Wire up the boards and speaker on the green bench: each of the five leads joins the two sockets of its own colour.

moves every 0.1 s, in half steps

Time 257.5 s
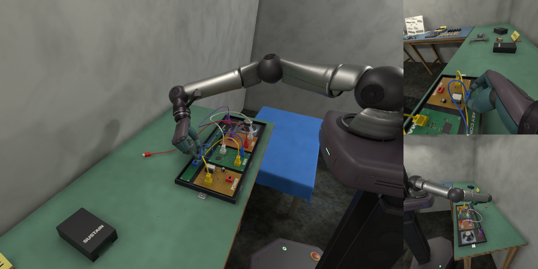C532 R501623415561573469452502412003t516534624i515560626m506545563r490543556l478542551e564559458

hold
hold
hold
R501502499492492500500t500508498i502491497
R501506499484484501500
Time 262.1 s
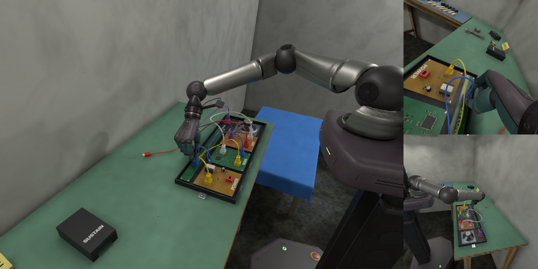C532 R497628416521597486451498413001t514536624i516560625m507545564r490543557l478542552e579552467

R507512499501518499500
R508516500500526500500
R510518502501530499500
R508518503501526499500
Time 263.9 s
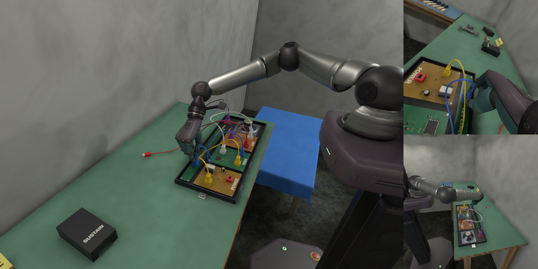C532 R498628416519597484442498419001t512536623i516560625m507545563r490542556l478542551e582550468

R506494497
hold
hold
hold
R501498499
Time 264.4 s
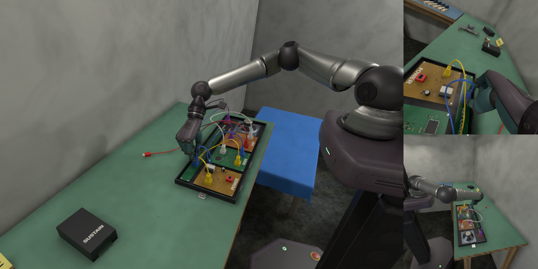C532 R498628416519597484442498419001t511536624i516560625m507545563r490542556l478542551e582549468

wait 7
Rt508535482r500501499
Rt507531486i506468484m500500501r499500500
R504498499t505514494i502484493m500499505r500499502l501498502
Rt504495500i500503499m500497506r500499505l501497505
Rt504490501i500508500m500499506r500498508l500499505
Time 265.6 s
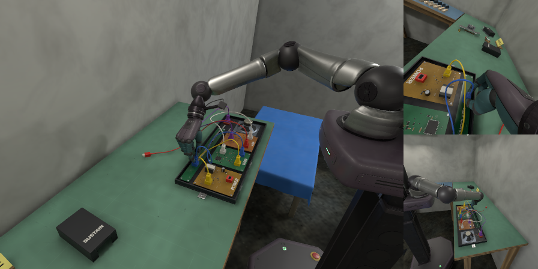C532 R498628416519597484442498418004t513533623i516562625m507542568r490542560l479539555e582549468

Rt504489501i499509500l500500503
Rm500500502r500499505l500500502
Rt500497500i499502500m500500502r500500502
Ri500499500m500500502l501500502
Rm499500502
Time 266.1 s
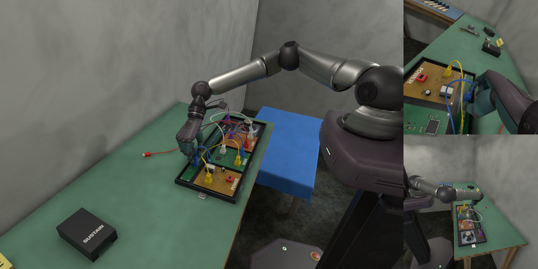C532 R498627416519597484442498418016t515525624i515569625m507543572r490540566l479539558e582549468

Rt500501500l501500502
R500496500m500501502l500500501
R499494501
R490482504m500501501
R481468506
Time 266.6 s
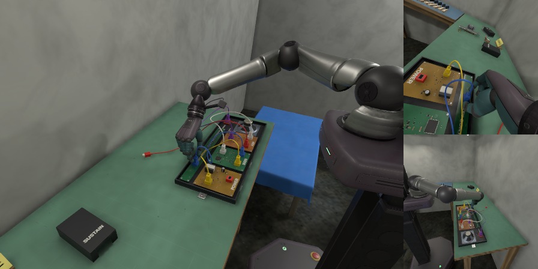C532 R498626417519597484442498418015t515526624i515569625m507543574r490540566l479539559e582549468

R482446516
R492426527
R510408537
R526392546e542448510
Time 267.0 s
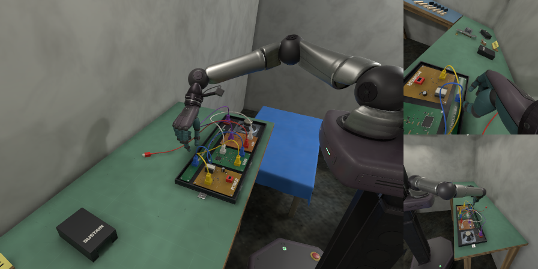C532 R495615421519597484442498418015t515526624i515568625m506543574r490540566l478539559e583543468

R535384550e549444509
R538380550e552442506
R531394539e540448502
R522416526e527462500
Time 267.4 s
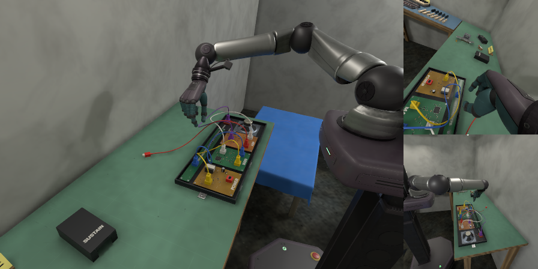C532 R501595429519597484442498419015t515526624i515568625m506543574r490540566l478539559e591533469

R514446515
hold
hold
hold
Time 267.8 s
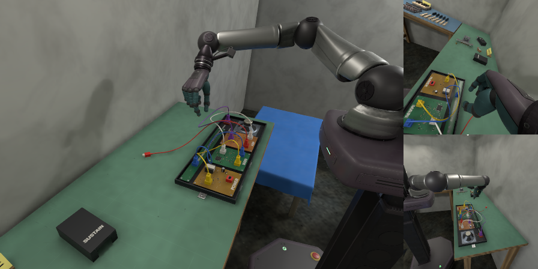C532 R503589431519597484442498418015t515526624i515568625m506543574r490540566l478539559e593530469

R500498497
R490500498501494504500
R476500498502488511500
R449502498506476524500
R425504496510464534500
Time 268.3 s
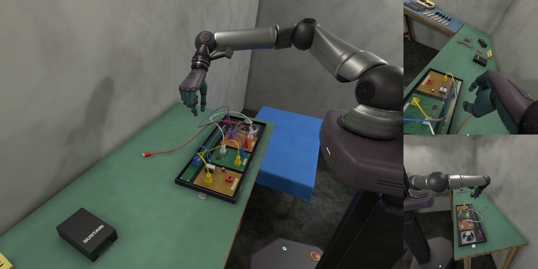C532 R498589432514598487448496415015t515526624i515568625m506543574r490540566l478539559e590531469

R407506496511454541500
R398512496512450546500e416550477
R394528497512450546500
R392550498512452546500
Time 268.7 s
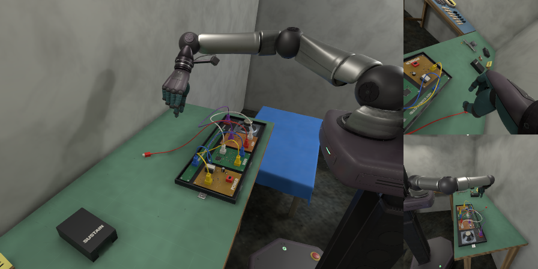C532 R483590432494600493472492404015t515526624i515568625m506543574r490540566l478539559e576539465

R391578500512454543500
R391600500511456541500
R398610499511460539500
R412612499510466534500
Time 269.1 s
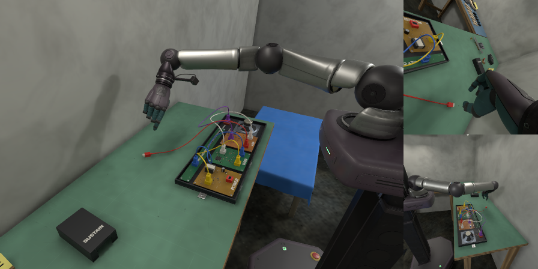C532 R462604432471596495501495400015t515526624i515568625m506543574r490540566l478539559e559551456

R441608500509476524500
R467602500505486514500e454566450
R487580501
R497556500
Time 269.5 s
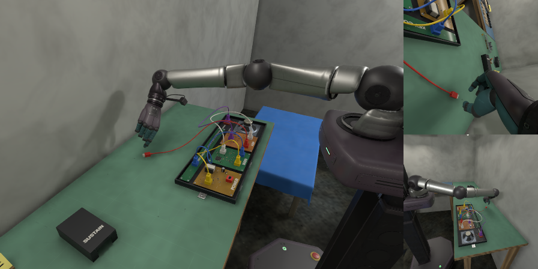C532 R451624432459591493516500401015t515526624i515568625m506543574r490540566l478539559e550562447

R500528500
R501512499501500501500
hold
hold
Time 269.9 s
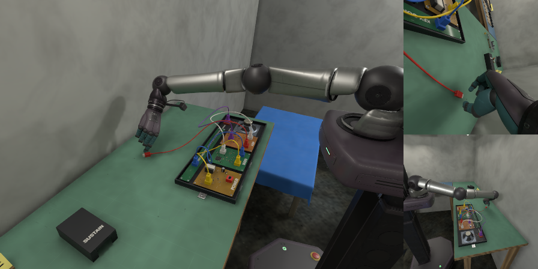C532 R451628432458591494516500401015t515526624i515568625m506543574r490540566l478539559e550564445

hold
R506502500498494507500
R510506502495486515500
R517514504492476529500
R521520505489470538500
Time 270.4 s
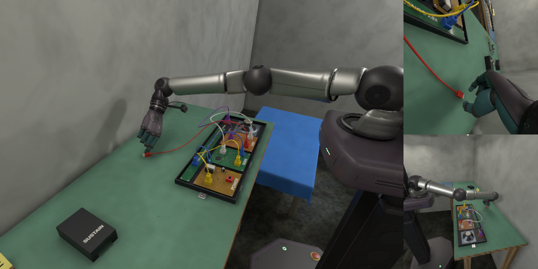C532 R452629432454588490521500402015t515526624i515568625m506543574r490540566l478539559e552566447

R520528504490472536500
R515532505492478527500
R508530500495488515500
R504524499498494507500
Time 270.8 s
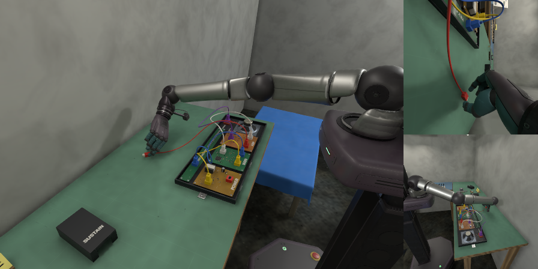C532 R454633432440577477535500407015t515526624i515568625m506543574r490540566l478539559e555573448

R503514497
hold
hold
hold
Rt500504500i500496500
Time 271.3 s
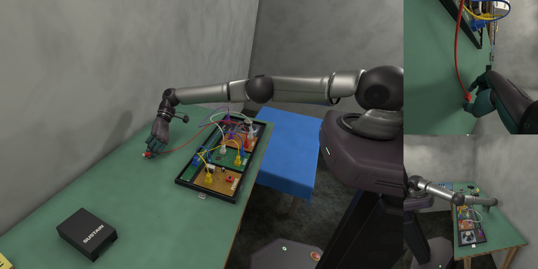C532 R454636432439576476537500407015t515526624i515568625m506543574r490540566l478539559e555574447

hold
Rt500504500i500496500
Rt500504500i500496500
Rt500504500i500496500
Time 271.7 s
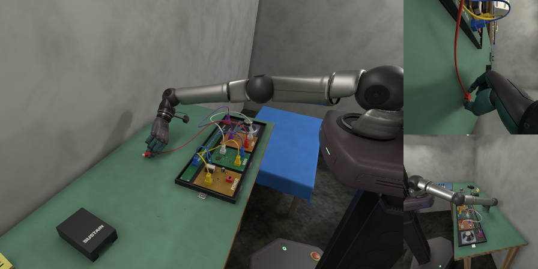C532 R454636432439576476537500407008t515530624i515563625m506543574r490540566l478539559e555574447

Rt500504500i500495500
Rt500504500i500495500
Rt500502500i501495500
Rt501504499i501495499
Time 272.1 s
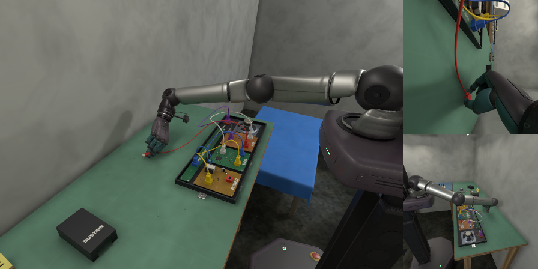C532 R454636432440576476537500407005t515532625i515561626m506543574r490540566l478539559e555574447

Rt501510497i502489496m500500497r500500498l500500498
Rt502516494i503484493r500500497l501500497
Rt501514495i502486494m500500497r500500497
R503498500t501508497i501492497m500500497r500500497l501501497
